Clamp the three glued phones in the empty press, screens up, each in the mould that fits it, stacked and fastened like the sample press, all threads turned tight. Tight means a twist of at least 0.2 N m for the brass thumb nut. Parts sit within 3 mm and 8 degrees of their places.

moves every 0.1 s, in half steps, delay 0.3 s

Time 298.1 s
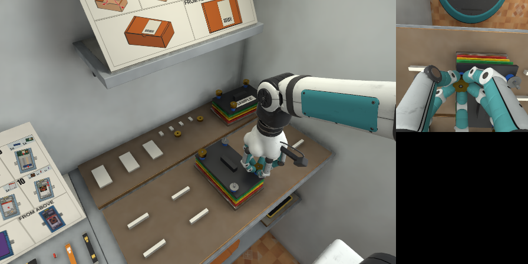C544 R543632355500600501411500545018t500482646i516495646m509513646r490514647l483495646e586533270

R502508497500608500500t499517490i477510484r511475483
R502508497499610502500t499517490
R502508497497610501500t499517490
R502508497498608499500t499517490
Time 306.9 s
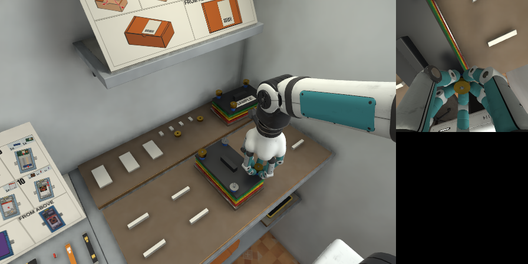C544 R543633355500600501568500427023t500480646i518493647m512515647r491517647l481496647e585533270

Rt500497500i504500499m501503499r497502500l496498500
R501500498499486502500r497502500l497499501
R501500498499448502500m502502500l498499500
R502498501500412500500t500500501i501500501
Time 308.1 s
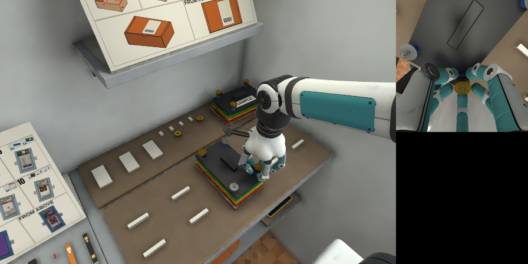C544 R543633355500600500592500539031t500476647i523492647m514519646r487519646l477493646e585533270

R503498499498396499500
R502500501498396499500
R502500501500398500500
R502498501500398500500
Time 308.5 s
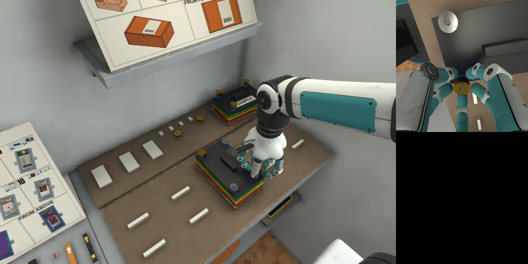C544 R543633355500600500529500596032t500476647i523492647m514519646r487519646l478493646e585533270

R503498499500396500500
R502500501500396500500
R500500500498396499500
R500498500498396499500
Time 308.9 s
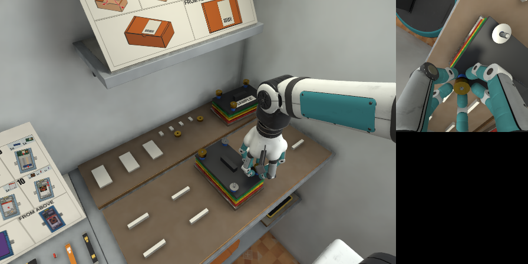C544 R543633355500600500453500588032t500476647i523492647m514519646r487519646l478493646e585533270

R502498501500396500500
R503500499500396500500
R503500499500396500500
R502500501500398500500
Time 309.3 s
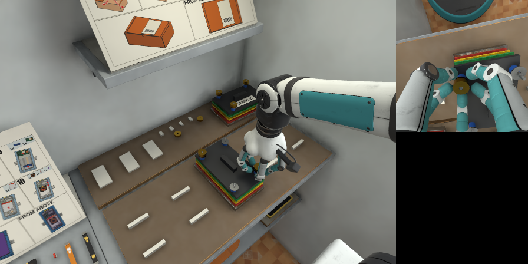C544 R543633355500600500408500539032t500476647i523492647m514519646r487519646l478493646e585533271

R502498501500398500500
R500498500500396500500
R501498498500396500500
R503500499500396500500
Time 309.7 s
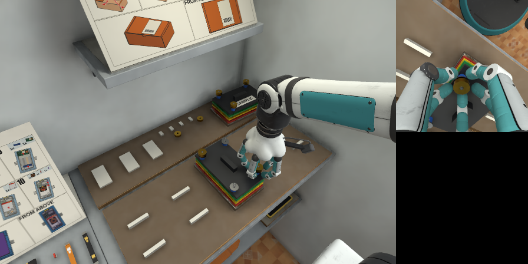C544 R543633355500600500407500463032t500476647i523492647m514519646r487519646l478493646e585533270

R502500501500396500500t500501500i498501500m499499500r500499500l501500500
R502500501500396500500t500505500i495502500m497497500r502497500l504501500
R500498500500400500500m497496500
R503498499500432500500t500505500i495502500m497496500r502496500l504502500
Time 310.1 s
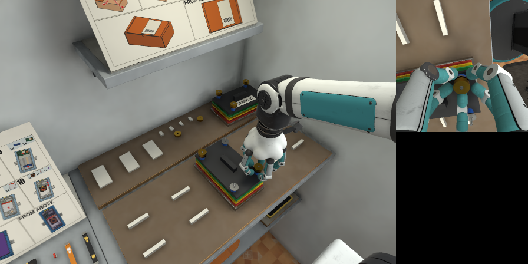C544 R543633355500600500460500408032t500476647i523493647m514519646r487519646l478493646e585533270

R503498499500472500500t500501500i499500499m497496500r502496500l504502500
Ri499500499m500499500r502496500l504502500
R500500500t500500499m501500500r503496500l500501500
Rt500507497i492502496m495493496r504495497l507502496
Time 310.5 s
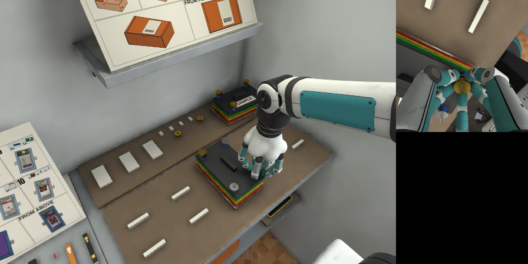C544 R543633355500600500519500402023t500480647i519494647m511516647r489516646l481494646e585533270

Rt500513494i483505491m490486491r508489492l514505491
R502500501500516500500t500515493i480506489m488483488r510486489l518506489
R502498501500556500500
R502498501500590500500t500514493i481506489r510485490
R503498499500602500500t500515491i479507487m488481487r511484488l519506488
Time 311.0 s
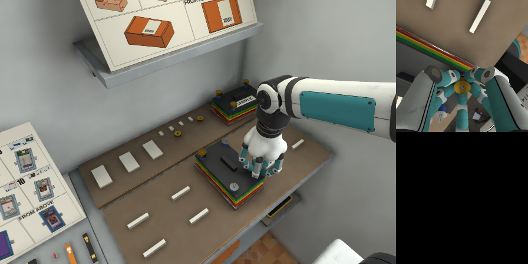C544 R543633355500600500518500402019t500481646i518495646m510515646r491514646l484494646e585533270

R503498499500604500500t500517490i476508485m486479485r512481486l521507486
R503498499500604500500i475508484m486478484r513481485l522508486
R501498498500604500500m487478484
R501498498502604501500l522509485
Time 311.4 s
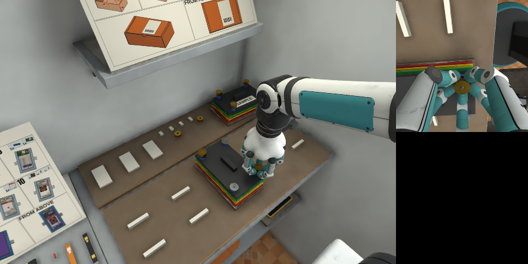C544 R543633355500600500455500411019t500482646i517495646m509515646r491514646l484494646e585533271

R501498498502604501500
R501498498500604500500
R501498498499604502500
R501498498499604502500
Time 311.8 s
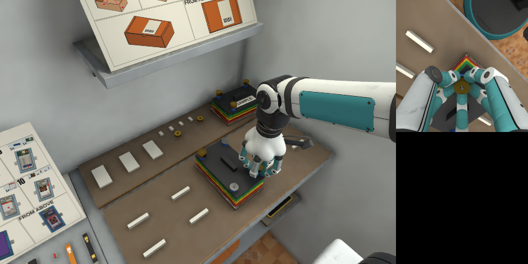C544 R543633355500600501405500469018t500482646i517495646m509515646r490513646l484494646e585533271

R501498498500604500500m489477484
R501498498500604500500
R501498498500604500500
R499498497500604500500
